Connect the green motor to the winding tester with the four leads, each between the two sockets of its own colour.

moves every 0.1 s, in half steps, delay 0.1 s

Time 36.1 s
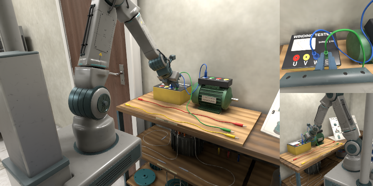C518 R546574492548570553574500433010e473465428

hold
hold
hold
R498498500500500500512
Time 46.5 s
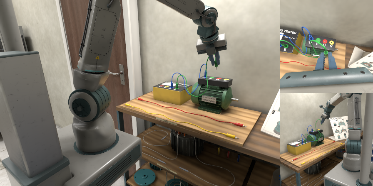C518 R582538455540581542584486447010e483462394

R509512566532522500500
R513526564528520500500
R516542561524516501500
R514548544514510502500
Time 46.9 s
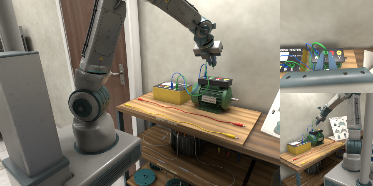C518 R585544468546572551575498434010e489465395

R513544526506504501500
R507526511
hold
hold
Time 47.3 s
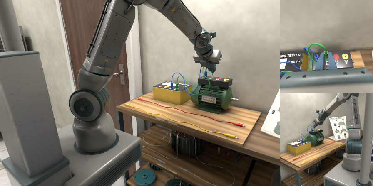C518 R586550471547571552574500433010e494467396

hold
R500504498
R498510498
R498512498
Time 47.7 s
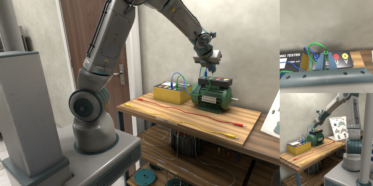C518 R586550471547571552574500433010e495467396

R498512500
R500512500
R500512500
R500514500
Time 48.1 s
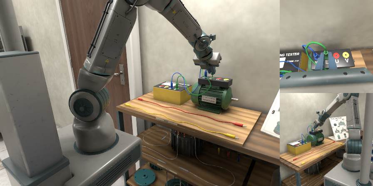C518 R586553471547571552574500433010e496468396

R498516500
R500518498
R500518500500500502500
R500524500
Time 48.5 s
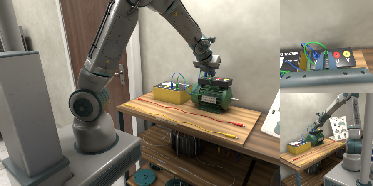C518 R586555471547571553574500433010e498469395

R500530500500500502500
R500526500
R498520498
R498512498
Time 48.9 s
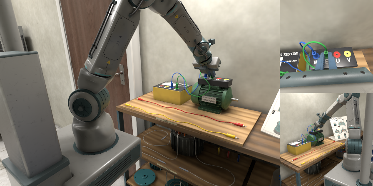C518 R586556471549569554574500433010e499469393

R498504498
R498498498
R498494498
hold
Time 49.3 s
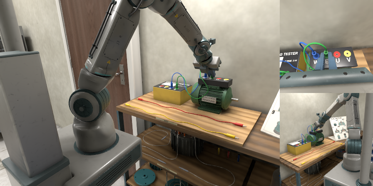C518 R586556471547571553574501433010e498469395

hold
R498494498500500500512
R500496498
R500498500
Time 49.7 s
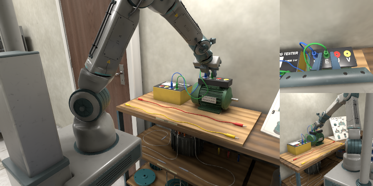C518 R586556471547571553574501433022e498469395

hold
hold
hold
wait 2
R480476483
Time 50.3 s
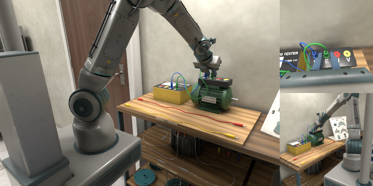C518 R586556471547571553574501433022e498469395

R458454468500502502500
R434450467500510512500
R424466483501518524500
R429484502502522531500
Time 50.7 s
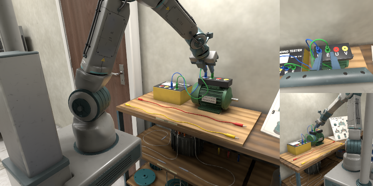C518 R576548466545573551571505430022e483462395

R434496509502524531500
R442504514502524533500
R443508518502524533503
R444512523502524533500
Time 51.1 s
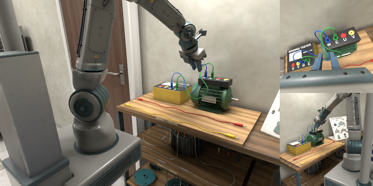C518 R563547468536582545555520419024e475460400

R444514523502524531500
R446516523502524531500
R446516525502524533500
R448516525502524533500
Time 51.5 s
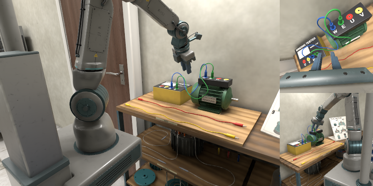C518 R552550473525588541535531411025e474460402

R448516525502524531500
R448514525502524531500
R446514525502524533500
R448516525504524533500
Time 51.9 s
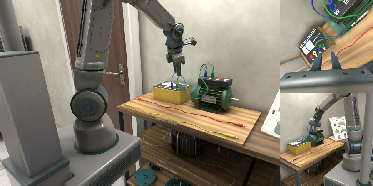C518 R543553477514591538514537408025e474460404

R448516523504524531503
R448514525502524531500
R448514525502524533500
R450516525502524533500
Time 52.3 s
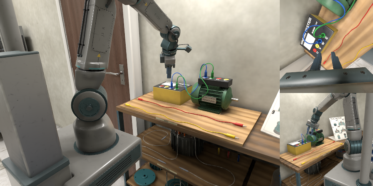C518 R531556483499592539486538409028e476461406

R450516523502524531500e518504502
R448516523502524531500
R450518523502524531500
R452520526504524533500
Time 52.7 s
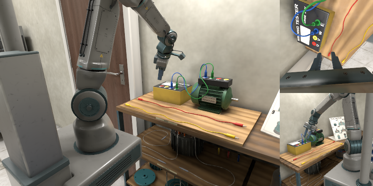C518 R520560488486590542462534414028e480462407

R452522528504524533500
R456526524502524531500
R458530525502524531500
R460532525502524531500
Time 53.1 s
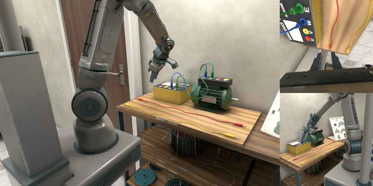C518 R511565493474585547441524423028e485464409

R462534525502524531500
R466538524502524531500
R470544524504524531500
R474552525502522529500
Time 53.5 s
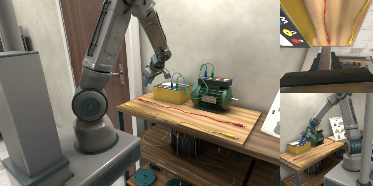C518 R504571498466578552427512433028e491466411

R476560525501518524500
R481558524502512514500
R486548516501506506500
R493528507
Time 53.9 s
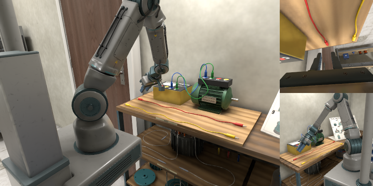C518 R499582503460571558418500443028e504474414

hold
hold
hold
hold
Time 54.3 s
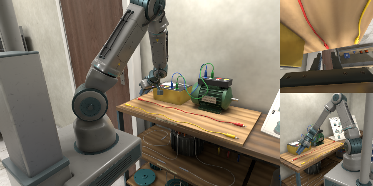C518 R498586504460571558417500444028e507477416

R492516511
R485532520500498500500
R480542526
R483540524
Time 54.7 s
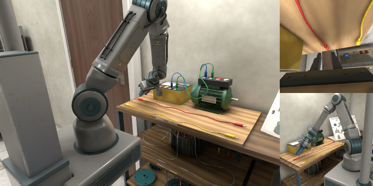C518 R496590507460571558418500443028e511481419

R485532520
R490524515
R495512507
R498504502
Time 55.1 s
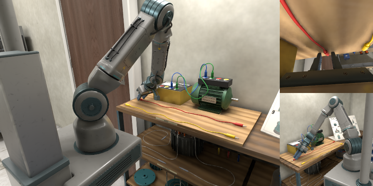C518 R493596511460571558418500443028e516486422

hold
R500500500500500500472
hold
hold
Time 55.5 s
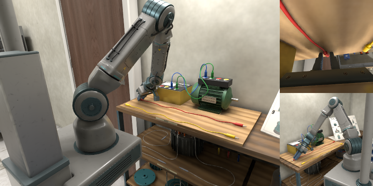C518 R493597511460571558418500443010e516486422

hold
hold
hold
R500468500501496496500
R500438500499490490500
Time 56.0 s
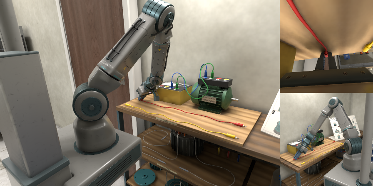C518 R493596511460571558418500443010e516486422

R496432499499484480500
R494448499498478471500
R498460500498476467500
R498462500498474467500
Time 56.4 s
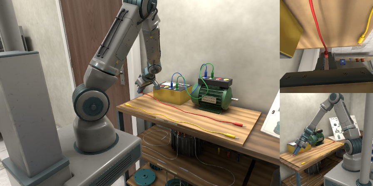C518 R493584510465577552426512433010e501474422

R498464500498474467500
R500464500498476467500
R500464498498476469500
R500464498498476467500
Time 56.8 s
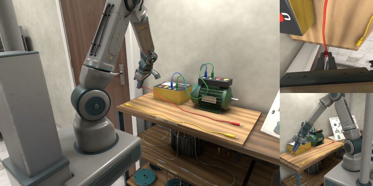C518 R493576510476586545446527420010e485467422

R502464498496474467500
R504464499496474467500
R508466497498476467500
R511468495498476467500
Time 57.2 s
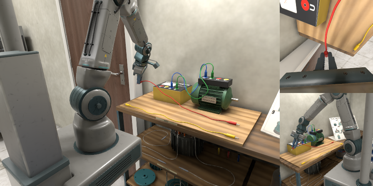C518 R494569510487590541466534412010e478464421

R515468496498476467500
R518468499498476467500
R521472497498476469500
R525474495498474469500
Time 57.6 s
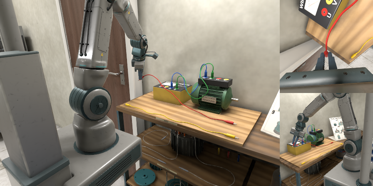C518 R498562509502592539493539408010e469461417

R529478496498474467500
R531480496498476467500
R533486496498476467500
R537488495498476467500
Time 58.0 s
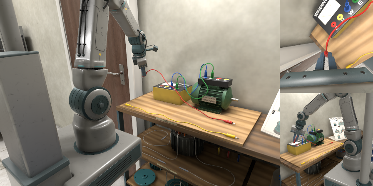C518 R503559509514591539516537408010e467460415

R537492495498476467500
R537494495498476467500
R539498495496476467500
R541500496496476467500
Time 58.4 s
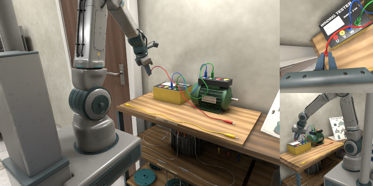C518 R511557507528587541539529413010e465460414

R539502497498476467500
R538504499498474467500
R538508499498476467500
R538514501498476467500
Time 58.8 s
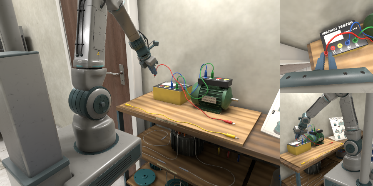C518 R520558507541579546562514422010e465460416

R528516504500480474500
R520516505499486482500
R518514502500490486500
R518516504500490486500
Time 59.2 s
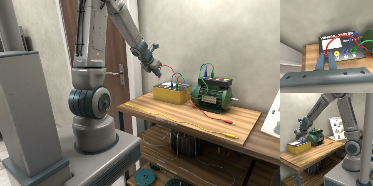C518 R525561508546573551571504430010e464461420

R515528508499492490500
R515538510499496494500
R511530510
hold
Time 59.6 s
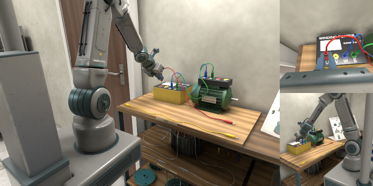C518 R527568509548571552574500433010e469463425

hold
hold
hold
R500506500
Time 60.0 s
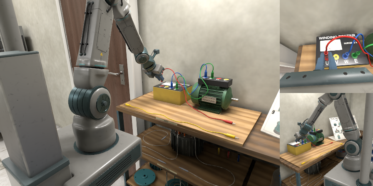C518 R527568510548571552574500433010e470463425

R502510500
R502514500
R502512500
R500512500
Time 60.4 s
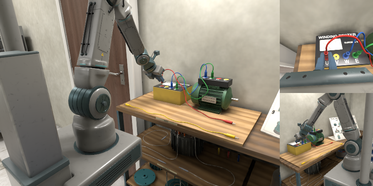C518 R528570510548571552574500433010e472464426

R500512500
R500512500
R500514500
R500518500
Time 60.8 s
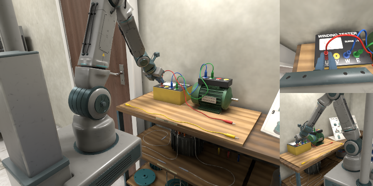C518 R527572510548570553574500433010e474465427

R500524500
R500526500
R500534500
R500532500
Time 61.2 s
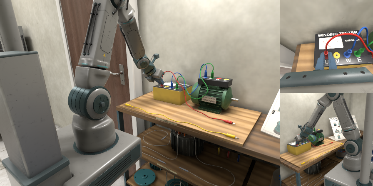C518 R527574510549569553574500433010e476466428

hold
R500514500
R500506500
R500500500
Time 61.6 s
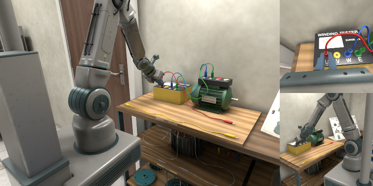C518 R527574510549569553574500433010e476466428

R500498500
R500496500
hold
hold
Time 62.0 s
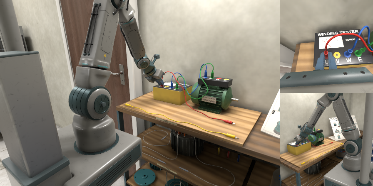C518 R527574510548571552574500433010e475465428

R500498498500500500512
hold
R500500498
hold
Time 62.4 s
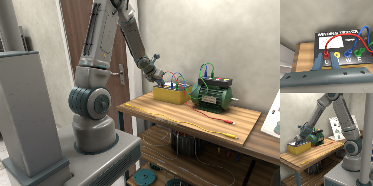C518 R527574510548571552574500433022e475465428

hold
hold
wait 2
R487476478
R473454458498498500500
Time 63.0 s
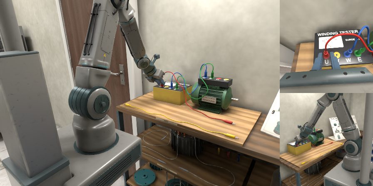C518 R527574509548571552574500433022e475465428

R478454455496496499500
R492476469494494499500
R505492478490494499500
R503492478490494499500
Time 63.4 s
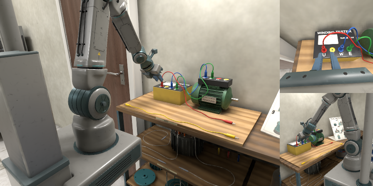C518 R524567501546573551576496435022e466461418

R501488478492494499500
R505490476492494501500
R505490478490494501500
R507490479490494499500
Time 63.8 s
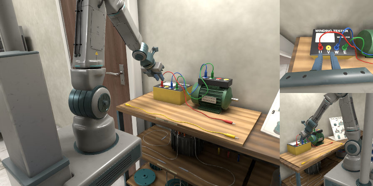C518 R525564496544575549579493439022e463460415

R509492479488492498500
R513496478486490500500
R513498478486490500500
R511496479486490498503
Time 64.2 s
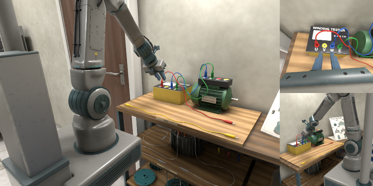C518 R527563492542579545582488444022e464459412

R516496472482486498500
R528496457474482498500
R537498449470478498500
R539500451468476498500
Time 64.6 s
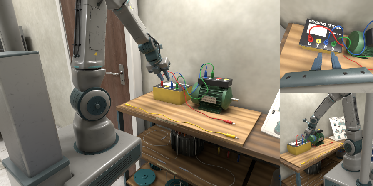C518 R532562484539585536588478458025e466459408

R539502451466476497500
R543504451466476497500
R545504450466476497500
R545504450468476498500
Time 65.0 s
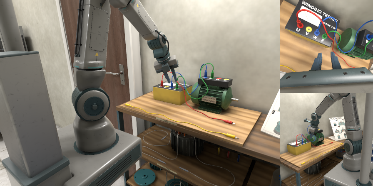C518 R540563474535591521593470480025e471460408

R543502451468476496500
R543502451466478495503e518506513
R543502453466478495500
R543502453466476497500
